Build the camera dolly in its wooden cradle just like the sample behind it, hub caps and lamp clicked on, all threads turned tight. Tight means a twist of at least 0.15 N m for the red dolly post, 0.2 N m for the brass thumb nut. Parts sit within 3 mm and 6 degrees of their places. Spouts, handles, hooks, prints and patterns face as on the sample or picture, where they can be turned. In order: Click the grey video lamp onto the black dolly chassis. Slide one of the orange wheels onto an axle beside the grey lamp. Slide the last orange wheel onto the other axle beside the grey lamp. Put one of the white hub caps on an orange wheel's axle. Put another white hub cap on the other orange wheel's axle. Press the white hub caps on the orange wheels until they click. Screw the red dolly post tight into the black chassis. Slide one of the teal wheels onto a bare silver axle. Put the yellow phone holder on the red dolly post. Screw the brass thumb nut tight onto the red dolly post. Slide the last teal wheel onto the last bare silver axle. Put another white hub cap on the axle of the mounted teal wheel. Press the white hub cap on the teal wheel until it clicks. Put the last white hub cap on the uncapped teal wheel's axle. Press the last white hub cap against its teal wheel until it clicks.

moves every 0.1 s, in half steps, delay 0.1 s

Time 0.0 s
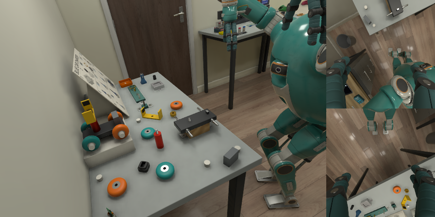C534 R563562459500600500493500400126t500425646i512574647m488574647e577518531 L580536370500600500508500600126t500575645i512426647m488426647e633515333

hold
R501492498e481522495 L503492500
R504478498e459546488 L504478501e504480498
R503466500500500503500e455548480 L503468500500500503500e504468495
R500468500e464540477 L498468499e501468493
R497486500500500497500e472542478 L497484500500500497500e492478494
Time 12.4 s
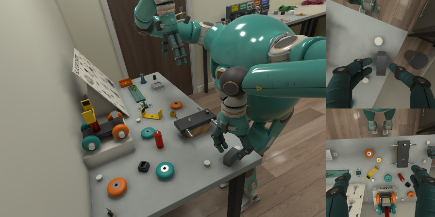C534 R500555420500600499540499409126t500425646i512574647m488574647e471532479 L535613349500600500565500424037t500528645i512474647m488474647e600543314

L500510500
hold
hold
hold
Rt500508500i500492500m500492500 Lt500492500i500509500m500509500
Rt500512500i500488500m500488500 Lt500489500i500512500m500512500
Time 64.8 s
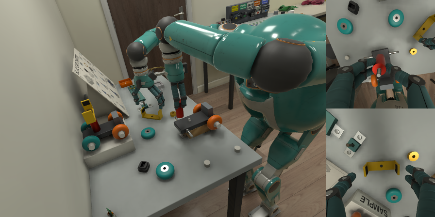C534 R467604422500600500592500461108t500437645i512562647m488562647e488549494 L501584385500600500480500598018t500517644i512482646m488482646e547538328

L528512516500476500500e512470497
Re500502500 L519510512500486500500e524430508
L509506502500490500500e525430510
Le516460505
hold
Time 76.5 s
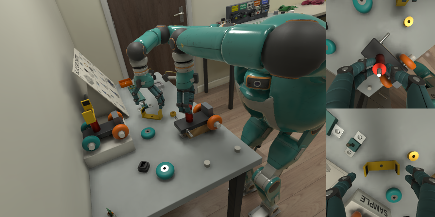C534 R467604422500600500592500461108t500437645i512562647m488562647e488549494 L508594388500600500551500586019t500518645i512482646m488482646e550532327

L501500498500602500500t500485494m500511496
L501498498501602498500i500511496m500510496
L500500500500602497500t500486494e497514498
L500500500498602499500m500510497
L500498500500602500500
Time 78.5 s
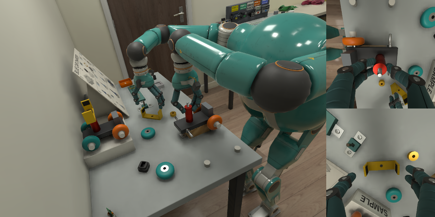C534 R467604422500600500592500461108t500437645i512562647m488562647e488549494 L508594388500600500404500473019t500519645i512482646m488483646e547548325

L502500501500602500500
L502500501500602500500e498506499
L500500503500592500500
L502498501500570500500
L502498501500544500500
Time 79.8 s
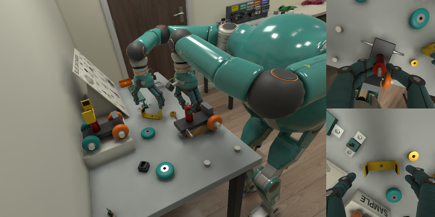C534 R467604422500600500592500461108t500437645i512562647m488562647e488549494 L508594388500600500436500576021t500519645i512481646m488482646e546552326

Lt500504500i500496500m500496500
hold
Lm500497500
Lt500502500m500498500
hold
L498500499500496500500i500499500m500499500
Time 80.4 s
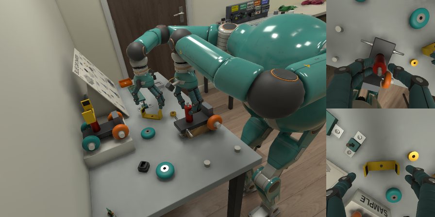C534 R467604422500600500592500461108t500437645i512562647m488562647e488549494 L508594388500600500435500576031t500524645i512476646m488477646e546552326

L498500499500478500500
L500500500500456500500
L500498500500428500500e503488500
L498498499500408500500
L498500499500400500500
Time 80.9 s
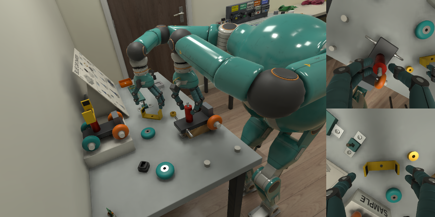C534 R467604422500600500592500461108t500437645i512562647m488562647e488549494 L508594388500600500414500551033t500525645i512476647m488476646e546551326

L500504497500398500500e504492495
L500500497499398502500
L501498498500398500500
L501498498502398501500e504486498
L501500498500396500500
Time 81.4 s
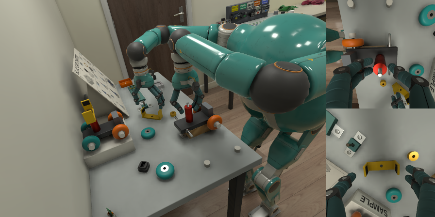C534 R467604422500600500592500461108t500437645i512562647m488562647e488549494 L508594388500600500409500459033t500525645i512476647m488476646e547548325

L501500498500396500500
L500500500500398500500
L503500500500398500500e505486496
L503500500500398500500
L503500500499398502500
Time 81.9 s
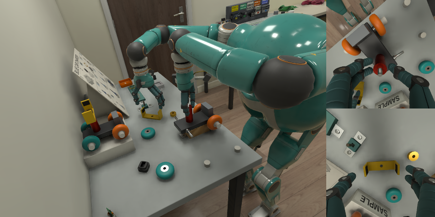C534 R467604422500600500592500461108t500437645i512562647m488562647e488549494 L508594387500600500484500401033t500525645i512476647m488476646e548545325

L502500501499398502500e506480499
L502500501500398500500
L500500500502398501500
L500500500502396501500
L502500501500396500500e503484502
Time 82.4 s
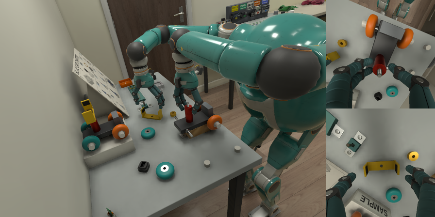C534 R467604422500600500592500461108t500437645i512562647m488562647e488549494 L509594387500600500572500431033t500525645i512476647m488476646e549541325

L500500503500398500500
L499500502500398500500
L500500500500398500500e503484502
L499500502499398502500
L500500503499398502500
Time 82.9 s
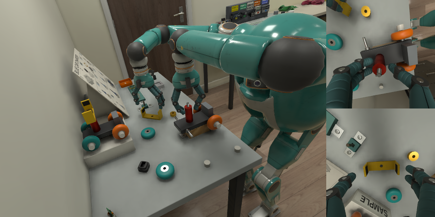C534 R467604422500600500592500461108t500437645i512562647m488562647e488549494 L509594388501600500598499522033t500525645i512476647m488476646e549537326

L500498503502398501500e506480502
L499500502502398501500
L497500500500398500500
L497500500500398500500e505480506
L498500499500400500500
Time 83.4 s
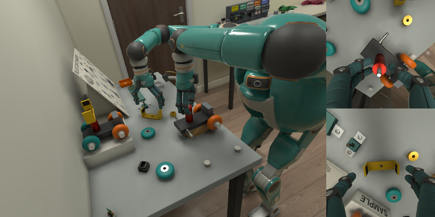C534 R467604422500600500592500461108t500437645i512562647m488562647e488549494 L508594388500600500537500593033t500525645i512476647m488476646e550532327

L500500500500418500500
L500500500500442500500
L500500500499470502500
L500500500
hold
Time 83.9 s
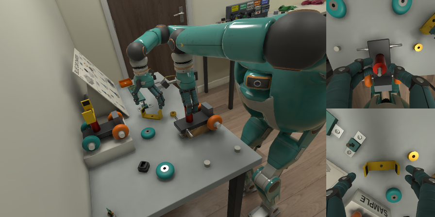C534 R467604422500600500592500461108t500437645i512562647m488562647e488549494 L508594388500600500473500596033t500525645i512476647m488476646e551529328

L500500500500500500500
hold
Lt500496500i500504500m500504500
Lt500495500i500505500m500505500
Lt500495500i500505500
Lt500495500i500505500m500505500
Lt500496499i500503499m500503499
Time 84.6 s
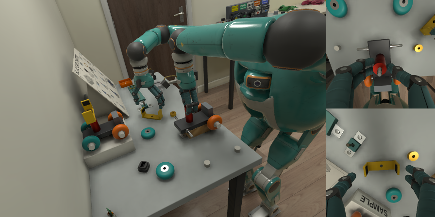C534 R467604422500600500592500461108t500437645i512562647m488562647e488549494 L508594388500600500473500596024t500521645i512479647m488480646e551528328

Lt500486495i500511497m500510497
L500500500500508500500t500478489i500517493m500516493
L500500500500544500500e497506500
L500500500500582500500t500480491i500516494m500515495
L500498500501598498500t500481492m500514495
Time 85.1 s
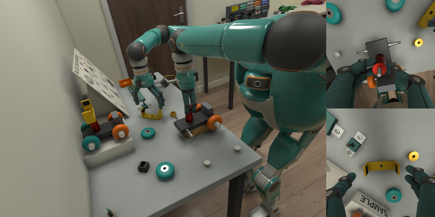C534 R467604422500600500592500461108t500437645i512562647m488562647e488549494 L508594388500600500496500600018t500518644i512482646m488483645e551529328

L501498498501602498500e496514495
L500498500500602500500
L502500501500602500500t500481492i500515495m500513495
L502498501501602498500t500482492i500514495
L500498500501604498500t500483493m500513496e499512494
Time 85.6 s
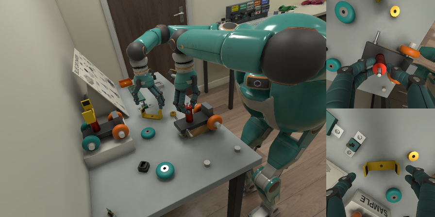C534 R467604422500600500592500461108t500437645i512562647m488562647e488549494 L509594388500600500580500560018t500518645i512482646m488483646e550534326

L500500500500604500500m500512496
L502500501500602500500t500484493i500514495
L500500500501602498500i500513495
L500500500500602497500t500485494i500513496m500511496
L502500501498602499500e497508500
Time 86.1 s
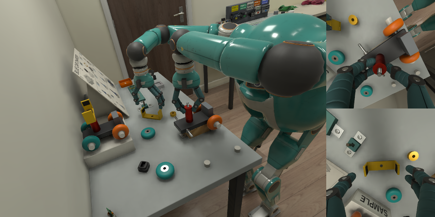C534 R467604422500600500592500461108t500437645i512562647m488562647e488549494 L508594387500600501595500468019t500518645i512482646m488483646e549539325

L502500501500602500500
L500500500500604500500
L500500500500604497500t500485494i500512496
L500500500500602497500m500510497
L500500500500602500500t500486495e498510499
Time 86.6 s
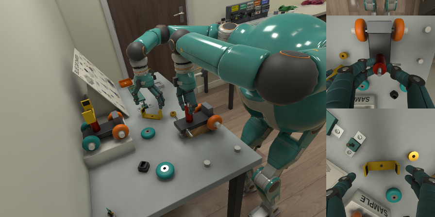C534 R467604422500600500592500461108t500437645i512562647m488562647e488549494 L508594387500600501526500403019t500518645i512482646m488483646e548543325

L502500501500604500500
L502500501498602499500
L500500500498602499500i500511497
L500500500498604499500t500487495i500510497m500509497e497510500
L500500500500604500500m500508497
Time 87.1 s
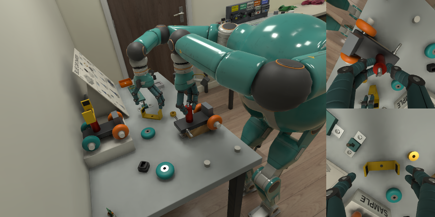C534 R467604422500600500592500461108t500437645i512562647m488562647e488549494 L508594388500600500435500424019t500518645i512482646m488483646e547547325

L502500501500602500500t500488495
L502500501500602500500i500509497e499506502
L502500501500600500500t500488496m500507498
L500500500500590500500
L500500500498578499500
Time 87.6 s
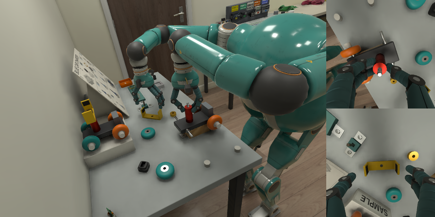C534 R467604422500600500592500461108t500437645i512562647m488562647e488549494 L508594388500600501400500509019t500518645i512481647m488484646e546549325

L500500497498564499500
L500500497500550500500t500490496i500512496m500503499
L500500497500538500500i500511496
L498500496499530502500t500491496m500501499e502496497
L496500495499524502500t500491497
